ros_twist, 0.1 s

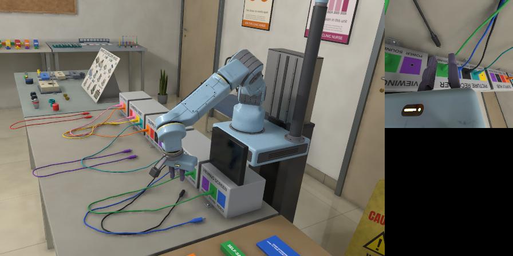R 570 262 75, -19 -17 -97, 65 -76 0, 24. Base. Camera 1020 1116 630, -48 -80 -37, -87 49 7

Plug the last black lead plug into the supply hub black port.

twist: {linear: {x: 0.006, y: 0.066, z: -0.005}, angular: {x: 0.00, y: 0.00, z: 0.00}}
gripper: {position: 0.024}
cmd_vel: {linear: {x: 0.000, y: 0.000}, angular: {z: 0.00}}
